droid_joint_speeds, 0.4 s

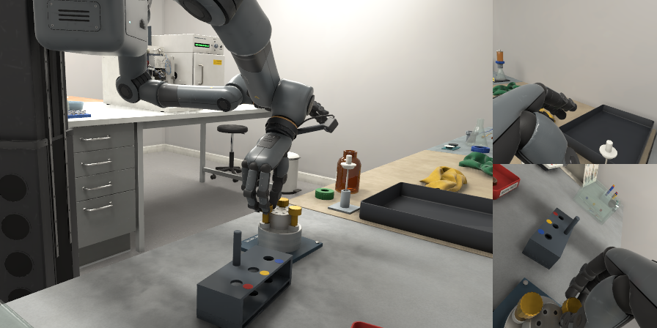R joints 59 49 -90 107 79 -99 -157, 417 -205 94, 0 0 -100, -63 -77 0, 16, tips 17 30 123, 25 63 124, 6 63 124, -13 40 66. L joints -12 34 -24 117 -1 -21 75, 541 152 216, 43 -64 -64, -90 -29 -32, 96, tips 17 13 122, 29 -106 123, 6 -107 125, -18 -107 121. Torso joints 772. Base. Camera 342 -972 337, 4 98 -21, 100 -3 4

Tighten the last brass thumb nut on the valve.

[-0.21, 0.13, 0.44, -0.32, 0.69, 0.26, 1.01, 1.00, 0.004, 0.025, -0.020, -0.003, -0.017, -0.007, 0.000, -0.018, -0.010, 0.000, 0.000, -0.006, -0.01, 0.00, 0.00, 0.00, -0.01, 0.01, 0.00, 0.00, 0.000, 0.000, 0.000, 0.000, 0.000, 0.000, 0.000, 0.000, 0.000, 0.000, 0.000, 0.000, 0.002, 0.000, 0.000, 0.000]
